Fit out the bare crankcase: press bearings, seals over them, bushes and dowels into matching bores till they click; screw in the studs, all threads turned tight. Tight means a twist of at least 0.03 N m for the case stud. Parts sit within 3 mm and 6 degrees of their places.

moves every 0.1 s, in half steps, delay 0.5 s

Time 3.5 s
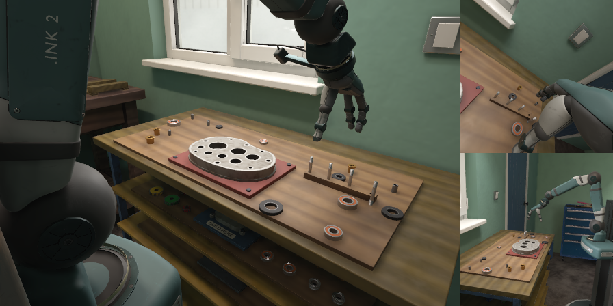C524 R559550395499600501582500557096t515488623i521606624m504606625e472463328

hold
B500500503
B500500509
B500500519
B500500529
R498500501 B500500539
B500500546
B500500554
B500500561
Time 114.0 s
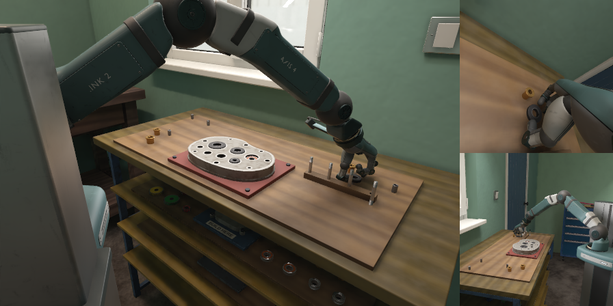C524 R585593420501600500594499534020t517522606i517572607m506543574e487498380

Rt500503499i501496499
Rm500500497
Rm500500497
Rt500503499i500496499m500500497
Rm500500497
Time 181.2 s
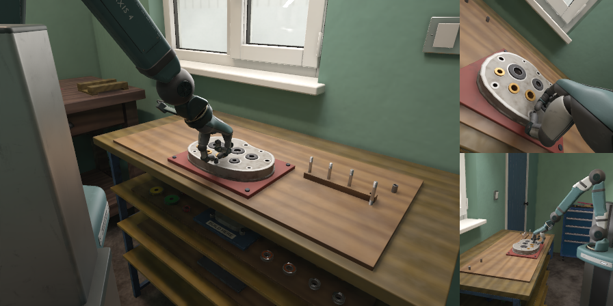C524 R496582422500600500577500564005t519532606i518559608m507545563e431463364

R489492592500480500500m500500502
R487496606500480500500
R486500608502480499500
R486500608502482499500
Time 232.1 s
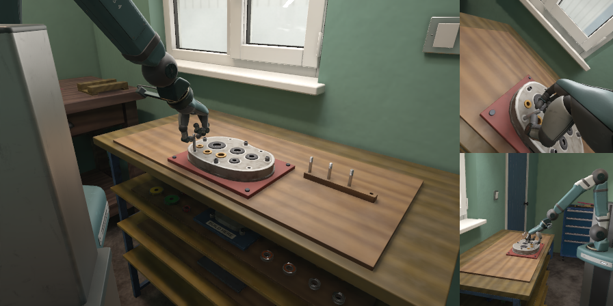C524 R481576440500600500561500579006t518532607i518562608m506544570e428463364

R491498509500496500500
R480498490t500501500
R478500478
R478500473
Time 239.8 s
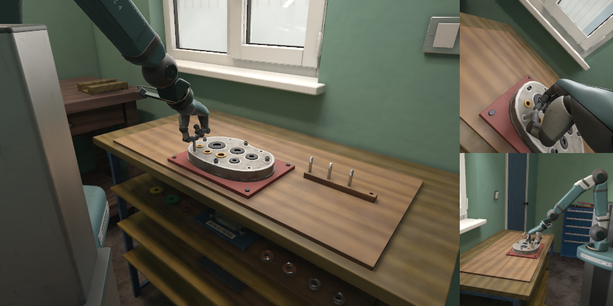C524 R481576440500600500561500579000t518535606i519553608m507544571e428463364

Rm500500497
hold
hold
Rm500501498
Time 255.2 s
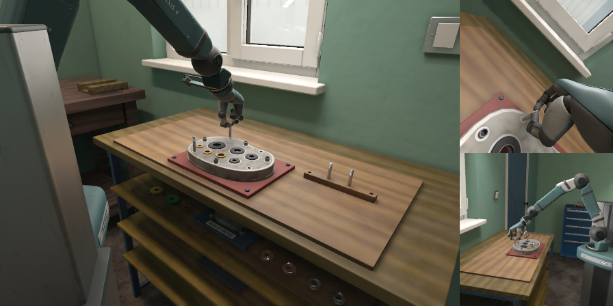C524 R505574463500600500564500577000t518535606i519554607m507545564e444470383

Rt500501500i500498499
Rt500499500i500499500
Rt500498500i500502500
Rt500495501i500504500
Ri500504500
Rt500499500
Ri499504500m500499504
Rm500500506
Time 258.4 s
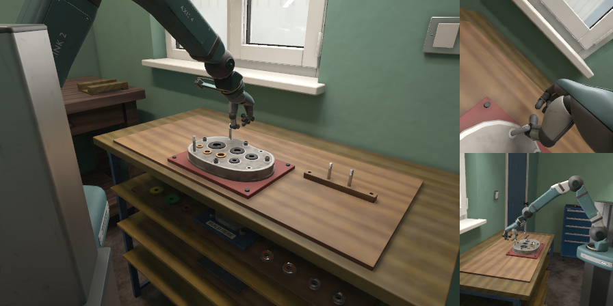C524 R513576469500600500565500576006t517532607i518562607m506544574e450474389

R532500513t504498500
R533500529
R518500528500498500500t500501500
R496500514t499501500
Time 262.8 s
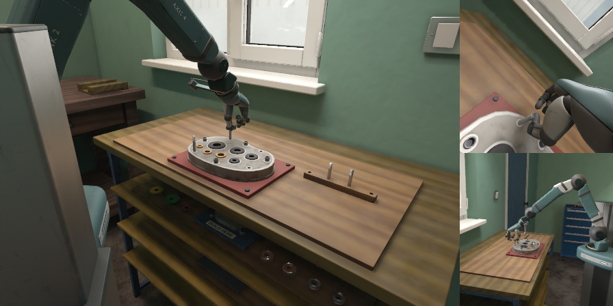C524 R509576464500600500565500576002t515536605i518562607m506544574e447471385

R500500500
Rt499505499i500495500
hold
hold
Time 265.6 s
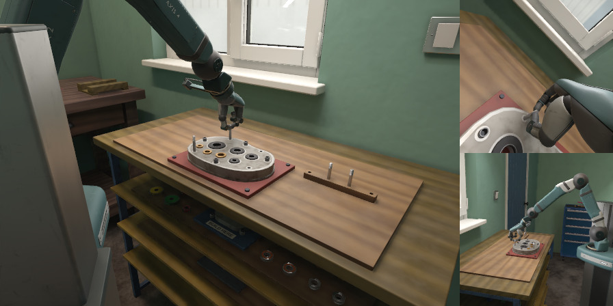C524 R506576463500600500564500577000t518535606i519553608m506545563e445470384

Rt500498500i500504500m500500502
Rt499498500i501505500m500500503
Rt497498500i504503500m500500503
Rt493500500i506500500
Rt492501500i507497500m500500502
Rt494502500i504497500
Rt500505499i500494499m500500502
Rt505509498i496491497
Rt507511496i494489495
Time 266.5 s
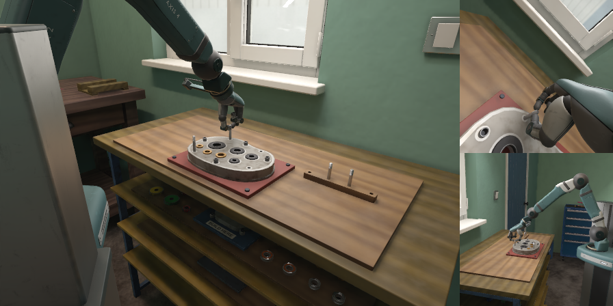C524 R506576463500600500564500577003t516533606i521558608m506545566e445470384

Rt507507498i495492496
Rt507507497
Rt508507496m500500501
Ri495492494
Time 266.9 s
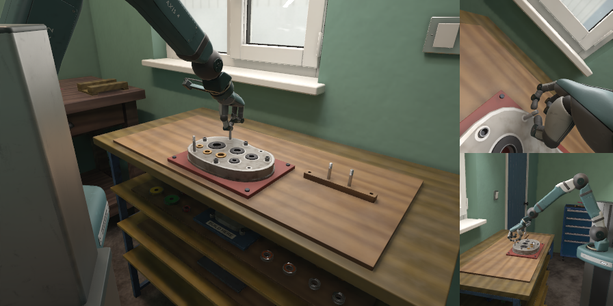C524 R506576463500600500564500577000t510536606i526553607m506545568e445470384

Rt508508495i496492494
hold
Rt508509494i497492494
Ri501492494
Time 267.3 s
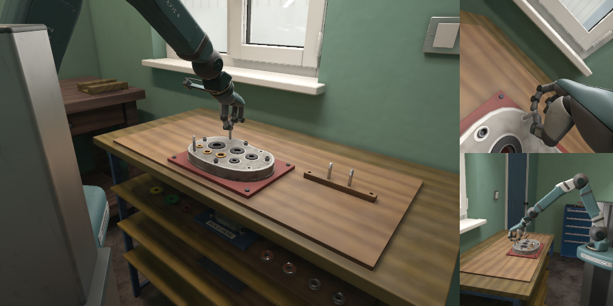C524 R506576463500600500564500577000t512537607i525551608m506545568e445470384

Ri501492495
Rt504499499i498502499
Rt504498499i497505499
Rt504497499
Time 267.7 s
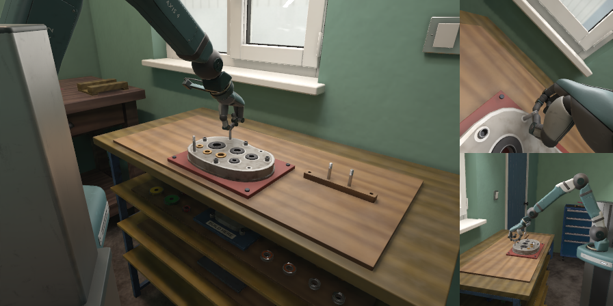C524 R506576463500600500564500577000t513536607i519553608m506545569e445470384

Rt500498500i502503500
Rt495500500i505501500
Rt491501500i507498500
Rt491502500i506497500
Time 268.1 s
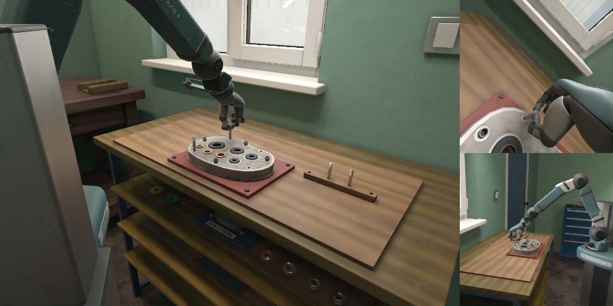C524 R506576463500600500564500577000t516535606i519554608m506545569e445470384

Rt496504500i502495500
Rt503507499i498492498
Rt507510497i495490496
Rt508508498i495491496
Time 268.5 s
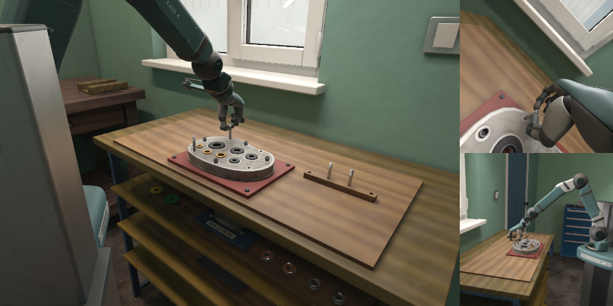C524 R506576463500600500564500577003t516533606i522557607m506545569e445470384

Rt507507497
Ri496492495
Rt508507496
Rt508508495i497492494
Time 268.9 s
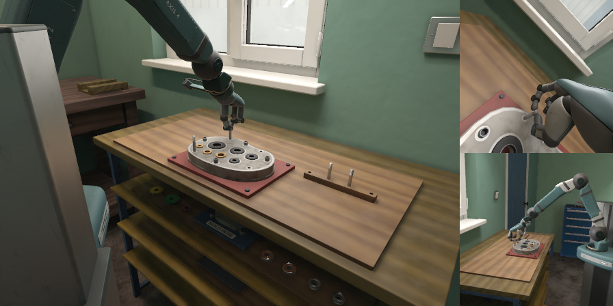C524 R506576463500600500564500577000t511538606i525551607m506545569e445470384

Rt509509495i501493495
Ri501493495
Ri500492494
Rt508509494
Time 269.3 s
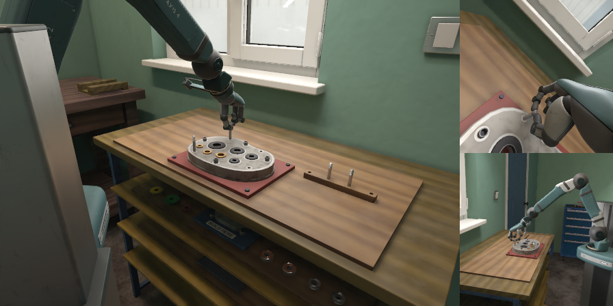C524 R506576463500600500564500577000t511537607i522552609m506545569e445470384

Rt506508495
Rt506504497i501496497
Rt506499499i500503499
Rt506496500i499506500
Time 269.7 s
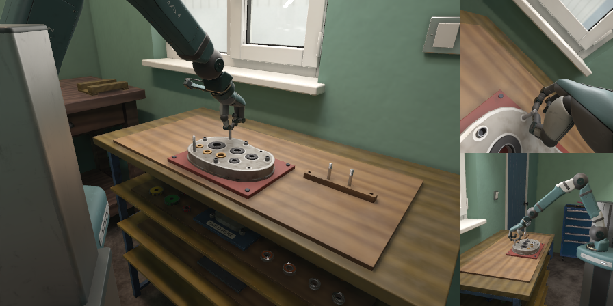C524 R506576463500600500564500577000t513537606i520553608m506545569e445470384

hold
Ri500503500
hold
hold
hold
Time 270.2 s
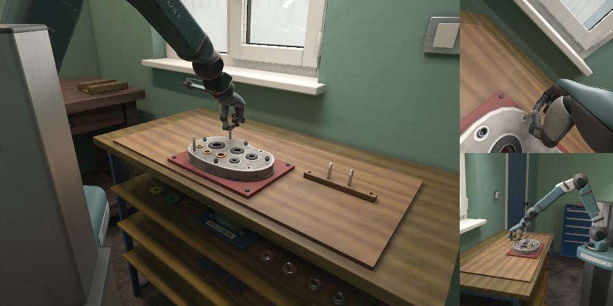C524 R506576463500600500564500577000t515536606i519554607m506545569e445470384

R502500499t499500500i499502500m500499503
R500500500i499503500m500499504
Rt499499500i499504500m500499504
Rt499498500i499503500m500500502
Rm500500502
R500496500m500500501
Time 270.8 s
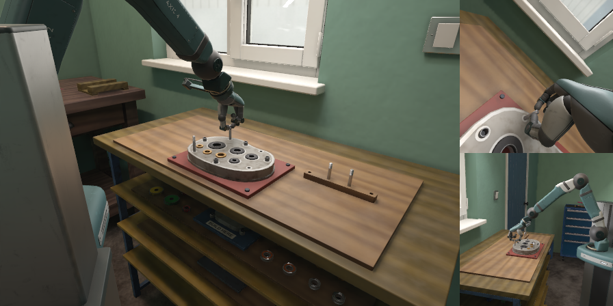C524 R505576463500600500564500577004t519533606i519558607m506545569e445470384

R500492500499498498500i500501500
R500486500
R500478500
R511476490500504500500
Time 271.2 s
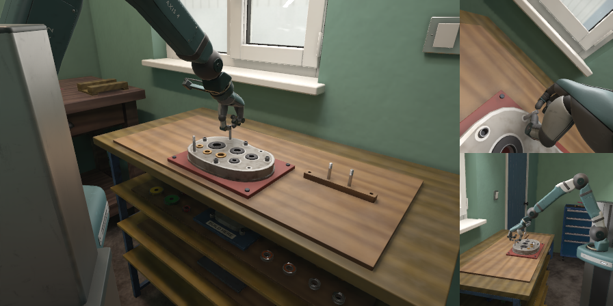C524 R506576463500600500564500577006t518532606i518562607m506544573e445470384

R527480478500508500500
R547486463500512500500
R566490446498518501500
R578492436500520500500
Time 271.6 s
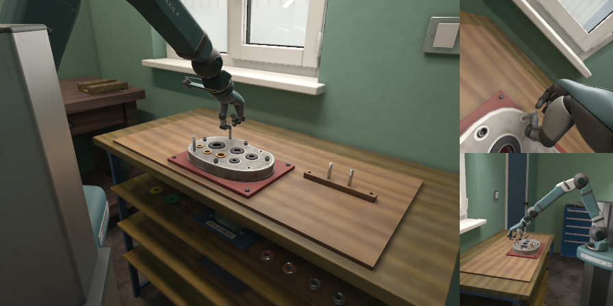C524 R506574463501600500563499577007t517531606i518563607m506544574e444470383

R583496432500522500500
R584500430500522500500
R584500430500520500500
R584502430500520500500
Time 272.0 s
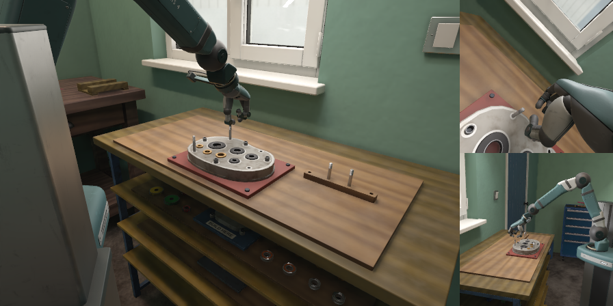C524 R511570459501600500567499574007t517531606i518563608m506544574e444469380

R583504428500520500500
R583506428499520498500
R582508428499518498500
R580510431499518498500
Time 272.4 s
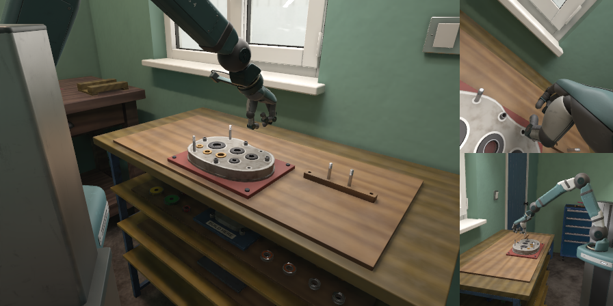C524 R528569445500600500579500562007t517531606i518563608m506544574e449470378

R577514434500516500500
R566516444500514500500
R552518455499510498500
R534516470499506498500
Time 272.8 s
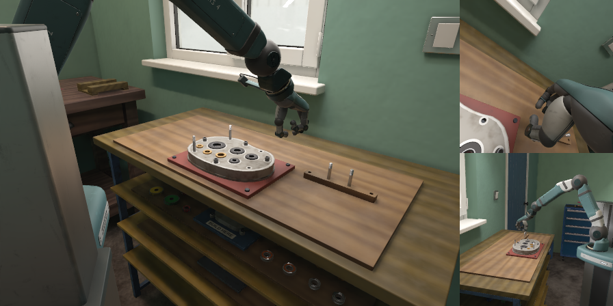C524 R546570431500600500587500549007t517531606i518563608m506544574e457472376

R519514481500504500500
R508510491
hold
hold
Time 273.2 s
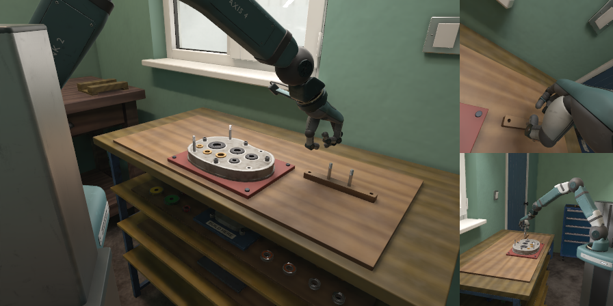C524 R562573418499600500593501538007t517531606i518563608m506544574e466477374

R498508501
R497516503501500497500
R497520503
R498520501500500500500
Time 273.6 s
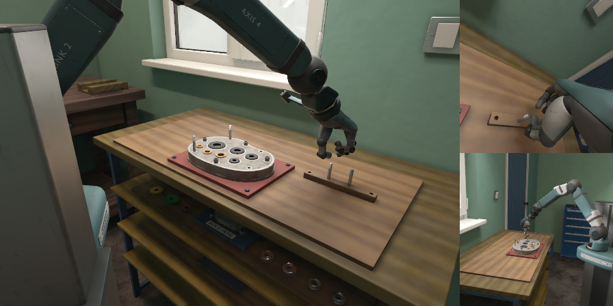C524 R567576413500600500594501535007t517531606i518563608m506544574e470479373

R500520500
R500518500
R500512500
R500506500
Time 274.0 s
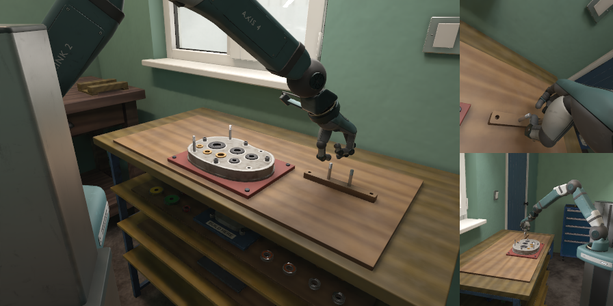C524 R567578413500600500594500535007t517531606i518563608m506544574e470479374

R500504500
hold
hold
hold
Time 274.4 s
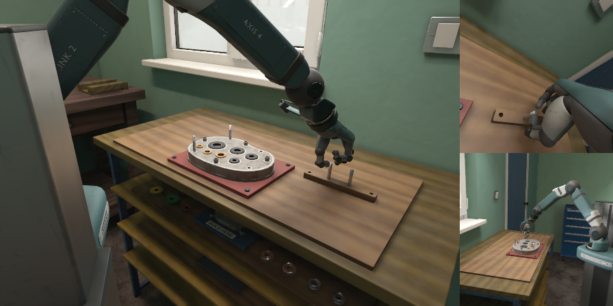C524 R567582414500600500594500535007t517531606i518563608m506544574e472481374

Rt500505500i500495500
hold
hold
Ri501495500
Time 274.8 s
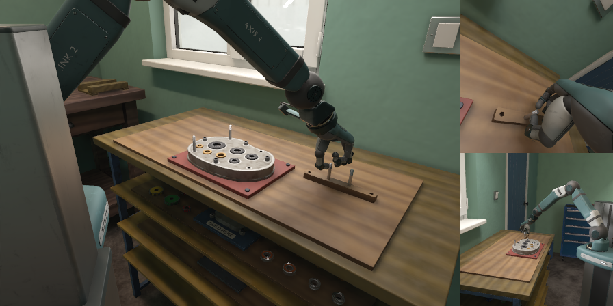C524 R567583414500600500594500535007t517531606i518563608m506544574e472481374

Ri500495500
Rt500496500
Rt500498500i500500499
Rt501501499i501499499m500500499
Rt501504499i501497498m500500497
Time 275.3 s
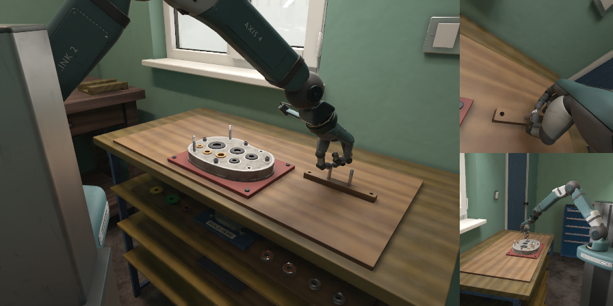C524 R567583414500600500594500535001t517535606i518559608m506543574e472481374

hold
Rt500503499m500500497
R498500501m500500497
Rt500503499m500500497
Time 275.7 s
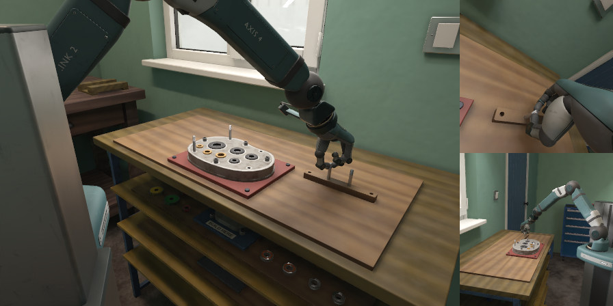C524 R567583414500600500594500535001t517533606i519556608m506543574e472481374

Ri500497499m500500497
R500496500m500500497
R500494500
R500488500m500500497
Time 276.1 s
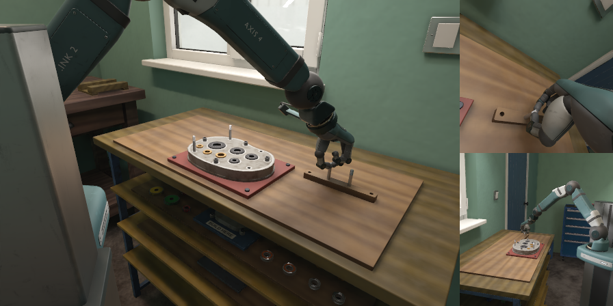C524 R567583414500600500594500535000t518535606i519554607m506544571e472481374

R500482500
R500478500
R500474500
R490472501
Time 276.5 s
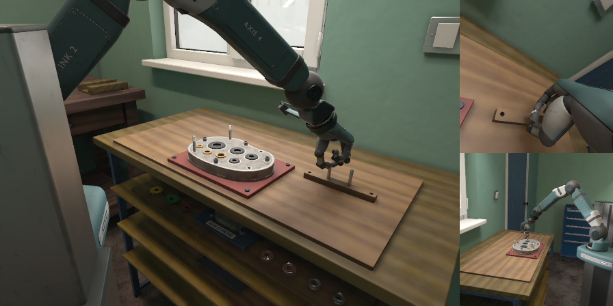C524 R567582414500600500594500535000t518536606i519554607m506544567e472481374

R471470501500498500500
R443470500500496500500
R416474501500494500500m500501500
R398478503500492500500i500498499m500501501
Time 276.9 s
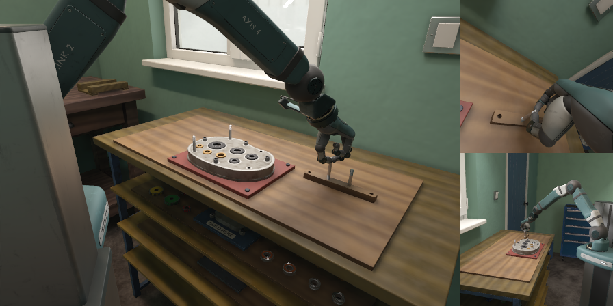C524 R567579414500600500594500535000t518536606i519554607m506544565e471480374

R391482503499490503500
R392488505499490503500t500503499
R394492504501490502500i500497499
R402494503501490502500m500500499
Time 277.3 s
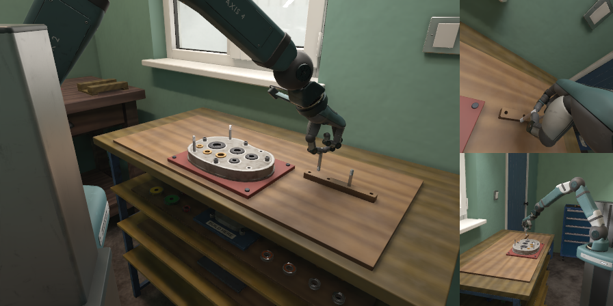C524 R558572414501600500593499537000t518536606i519554607m506544565e464475372

R419498504499490503500t501504499
R441502505
R463506504501496502500t501503499
R480506503m500500501
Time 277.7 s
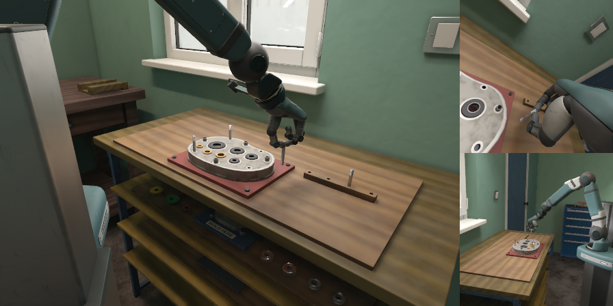C524 R535569414501600500590499543000t517536606i519554607m506545565e447467367

Rt500502499i500498499m500500502
hold
Rm500500502
hold
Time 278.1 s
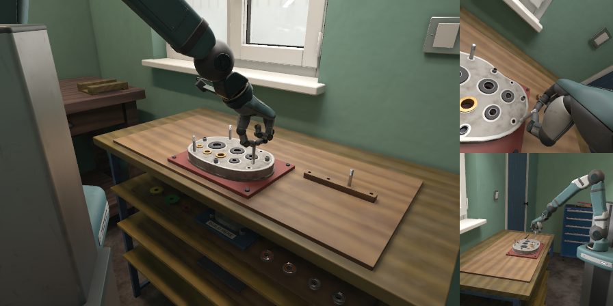C524 R519569414500600500588500548000t518536606i519554608m506544565e434463363

R501502504
R503506509500498500500
R506508511
R504510505
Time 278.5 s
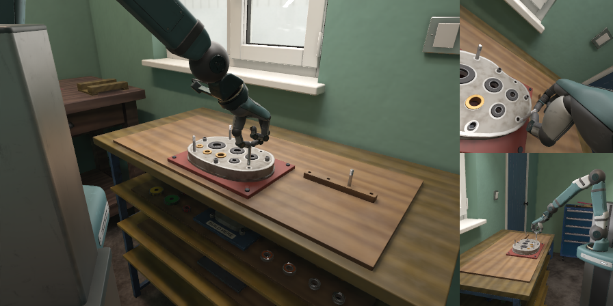C524 R518569414500600500587500549000t518536606i519554608m506544566e433463362

R501510502
R498510501
R498508501
R497504499
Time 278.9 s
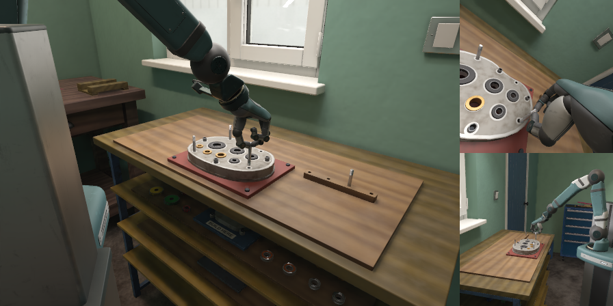C524 R518570415500600500587500550000t518536606i519554608m506544567e434463363

R497502497
R498502494
R498504494
R499504496
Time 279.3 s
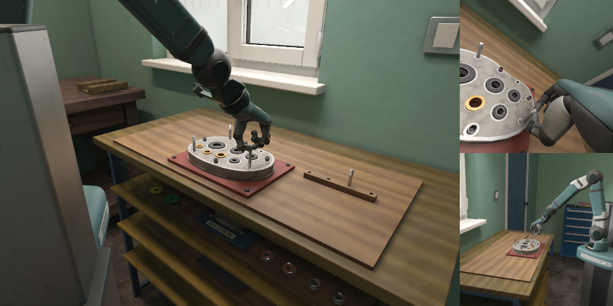C524 R518573416500600500587500550000t518536606i519554608m506544567e436464364

R499504498
R499506498
hold
hold
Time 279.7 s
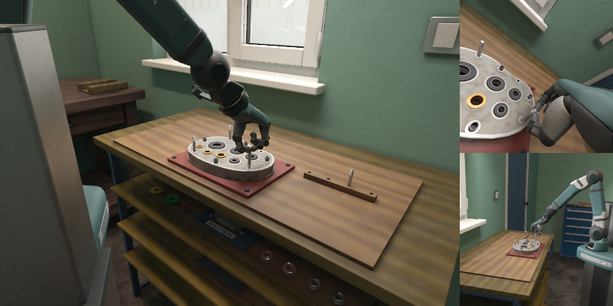C524 R518573415500600500587500549000t518536606i519554608m506544567e436464364

Rt500501499m500500501
Ri500499500
Rt500499500i500501500m500500499
Rt500497501i500503500m500500499
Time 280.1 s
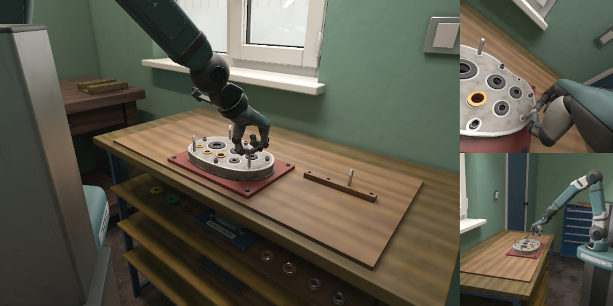C524 R518574414500600500587500549000t518536606i519554608m506544567e436464364

Rt500495502i499505500
Rt500495501
Rt500499499i499504500m500500502
Rt500501499i500503500
R502502499m500500502
R503506497500502500500i500501500m500500502
R508510493m500499505
R521508495500504500500
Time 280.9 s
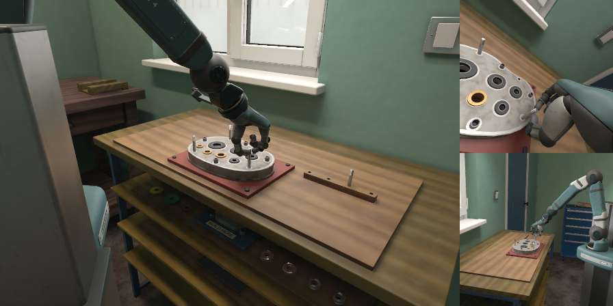C524 R518574414500600500587500549005t517532608i518559608m507544567e436464364

R537506502500504500500m500500502
R541504516m500500502
R535502524500498500500
R513500519
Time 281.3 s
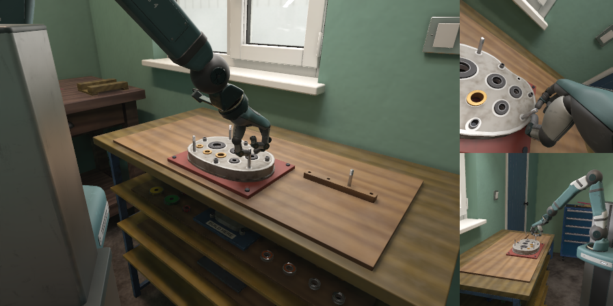C524 R518575414500600500587500549005t517532607i518562608m507544569e437464364

R492498509
R478498497499498498500
R471500489
R467500484500500500500t502499500
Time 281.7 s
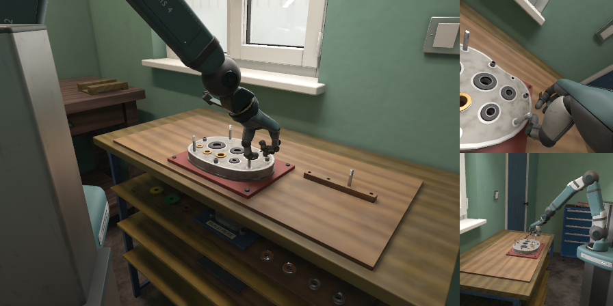C524 R524576415500600500588500547005t517532607i518562608m507543573e443465367

R471500482
R497500486500504500500t504497501
R525500494
R541500509t503499500
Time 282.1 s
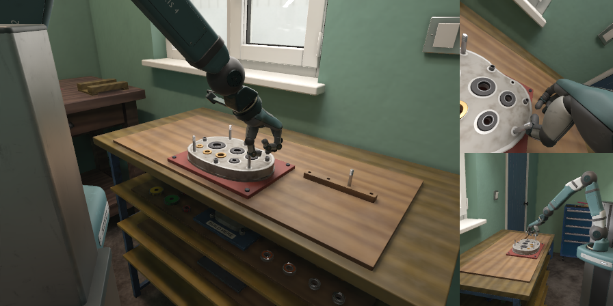C524 R524576417500600500587500549004t516533606i518562608m507543574e443466368

R537500521t501500500
R513500519500498500500t499501500
R492500509
R478498497500498500500
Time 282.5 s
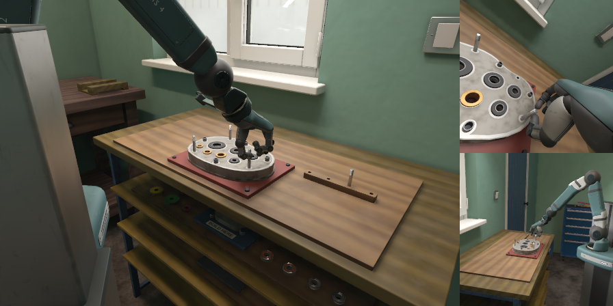C524 R520576414500600500588500548005t517532607i518562608m507543574e440465366

R470500487
R466500482t502500500
R470500480t503499500
R497500484500502500500t504498500
